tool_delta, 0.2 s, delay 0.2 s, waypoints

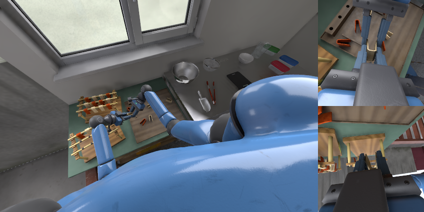R -203 728 355, -52 72 -46, 67 1 -75, 29. L -227 707 332, 52 69 50, 68 2 -73, 23. Base. Camera 877, 0 86 51, 100 0 0

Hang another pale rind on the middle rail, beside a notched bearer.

R501500500500501499514 L500500501500499499498 B500500500
